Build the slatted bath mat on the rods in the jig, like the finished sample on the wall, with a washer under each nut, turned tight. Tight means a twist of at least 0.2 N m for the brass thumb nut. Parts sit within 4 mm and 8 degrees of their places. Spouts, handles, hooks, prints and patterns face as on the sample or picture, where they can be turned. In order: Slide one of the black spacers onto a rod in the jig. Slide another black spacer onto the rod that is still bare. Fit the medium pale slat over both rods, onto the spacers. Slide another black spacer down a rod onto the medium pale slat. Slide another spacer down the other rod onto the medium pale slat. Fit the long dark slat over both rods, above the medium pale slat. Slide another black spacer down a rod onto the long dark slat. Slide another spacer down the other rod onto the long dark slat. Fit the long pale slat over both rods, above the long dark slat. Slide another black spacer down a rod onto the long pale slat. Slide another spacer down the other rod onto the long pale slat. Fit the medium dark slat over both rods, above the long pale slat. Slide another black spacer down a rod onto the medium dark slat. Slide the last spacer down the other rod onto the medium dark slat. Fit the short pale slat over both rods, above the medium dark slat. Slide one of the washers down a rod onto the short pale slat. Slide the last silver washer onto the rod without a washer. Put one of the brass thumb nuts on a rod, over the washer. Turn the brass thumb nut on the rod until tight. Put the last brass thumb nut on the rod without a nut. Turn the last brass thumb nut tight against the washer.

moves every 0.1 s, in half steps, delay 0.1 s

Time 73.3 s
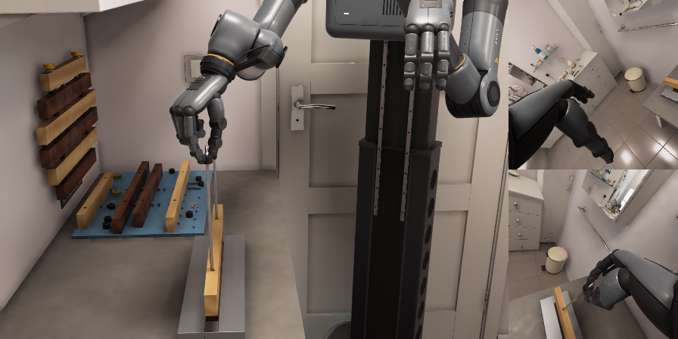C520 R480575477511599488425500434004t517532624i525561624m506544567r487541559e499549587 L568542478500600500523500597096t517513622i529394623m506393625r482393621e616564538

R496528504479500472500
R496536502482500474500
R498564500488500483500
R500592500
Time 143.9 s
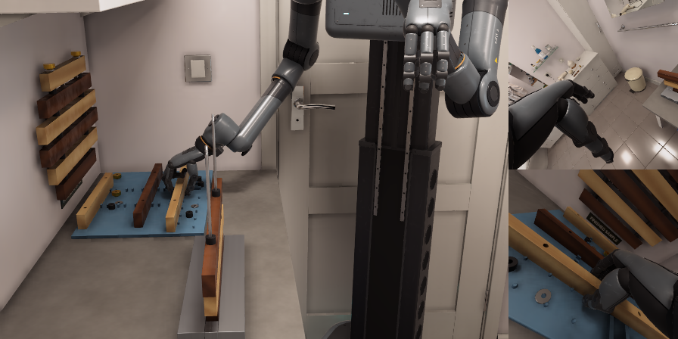C520 R446649625487599499401487497025t517525624i525566625m506567624r487540567e536558673 L568542478500600500523500597096t517513622i529394623m506393625r482393621e616564538

Ri500499499m500495500
Rt500505500i500500499m500501500
Rt500504499i500494499m500498499
Rt501514496i499488498m500493497r500500498
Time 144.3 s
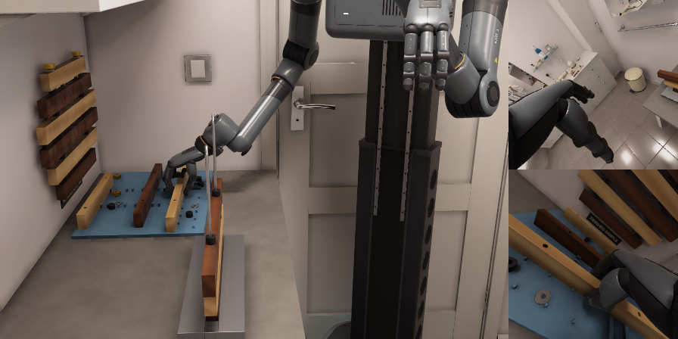C520 R445649625487599499401487497020t517529624i525565625m506566625r487540567e536558673 L568542478500600500523500597096t517513622i529394623m506393625r482393621e616564538

Rt502523492i499483495m500487495r500500497
Rt503526490i499483494m500487494r500500497
Rt503526490i499483494m500486495r500500497
Rm500487495r500500497
Rr500500497
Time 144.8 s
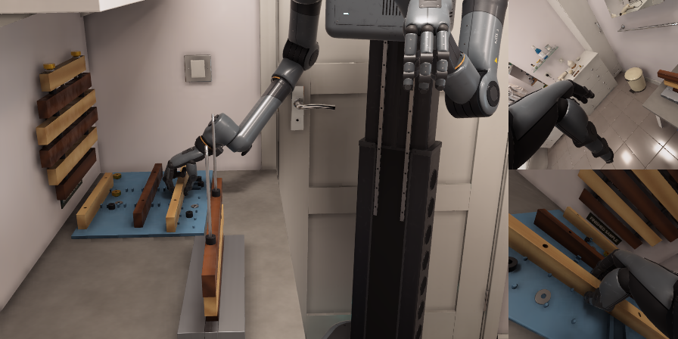C520 R445649625487599499401487497016t516530623i525563625m506563624r487540563e536558673 L568542478500600500523500597096t517513622i529394623m506393625r482393621e616564538

Rr500500497
R502496500
R502482500t504526490r500501497
R500464500e498482522
